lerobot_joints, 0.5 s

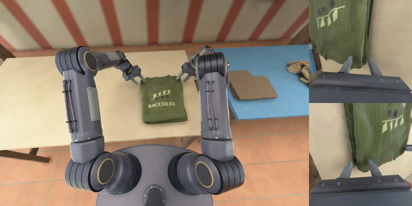R joints -11 67 -45 55 49 76 -32, 626 -181 88, -3 45 -89, -6 89 45, 49. L joints -4 57 -9 69 19 53 -8, 605 103 81, 3 -46 -89, -6 89 -46, 49. Torso joints 534. Base. Camera 43 0 732, 52 0 -86, 1 -100 0
{"right_j1.pos": -10.9, "right_j2.pos": 67.1, "right_j3.pos": -44.7, "right_j4.pos": 55.4, "right_j5.pos": 48.5, "right_j6.pos": 76.1, "right_j7.pos": -31.9, "right_grip.pos": 45, "left_j1.pos": -4.5, "left_j2.pos": 57.4, "left_j3.pos": -9.1, "left_j4.pos": 69.3, "left_j5.pos": 18.6, "left_j6.pos": 53.1, "left_j7.pos": -8.0, "left_grip.pos": 45, "t1.pos": 533.8, "forward.pos": 0.0, "left.pos": 0.0, "turn_left.pos": 0.0}

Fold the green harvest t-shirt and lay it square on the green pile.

{"right_j1.pos": -10.8, "right_j2.pos": 64.1, "right_j3.pos": -45.2, "right_j4.pos": 53.9, "right_j5.pos": 46.7, "right_j6.pos": 79.9, "right_j7.pos": -30.4, "right_grip.pos": 51, "left_j1.pos": -4.8, "left_j2.pos": 53.6, "left_j3.pos": -9.7, "left_j4.pos": 69.1, "left_j5.pos": 17.8, "left_j6.pos": 57.1, "left_j7.pos": -7.0, "left_grip.pos": 51, "t1.pos": 533.7, "forward.pos": 0.0, "left.pos": 0.0, "turn_left.pos": 0.0}
